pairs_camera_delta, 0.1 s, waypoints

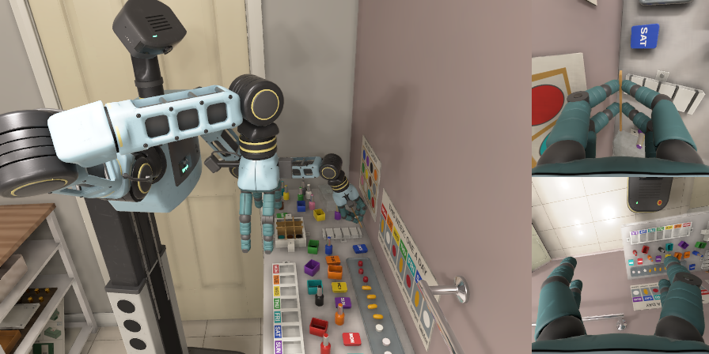R -5 79 658, 5 88 47, 14 -47 87, 112, tips 19 -66 131, 19 66 131, -19 66 131, -19 -66 131. L 315 137 1298, 48 77 43, -88 45 16, 0, tips 18 7 130, 19 -7 130, -19 -6 130, -19 8 130. Base. Camera 831, -5 -88 -46

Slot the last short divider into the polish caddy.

R: position x=-1 y=+0 z=+0 rotation rx=+0.0 ry=+0.0 rz=-0.1 | L: position x=-51 y=-1 z=-5 rotation rx=-3.8 ry=-18.2 rz=-5.9 thumb thumb_x=+0 thumb_y=-14 thumb_z=-7 index index_x=+0 index_y=+22 index_z=-12 middle middle_x=+0 middle_y=+21 middle_z=-13 ring ring_x=+0 ring_y=-22 ring_z=-12 | base forward=-1 left=+0 turn_left=+0.0
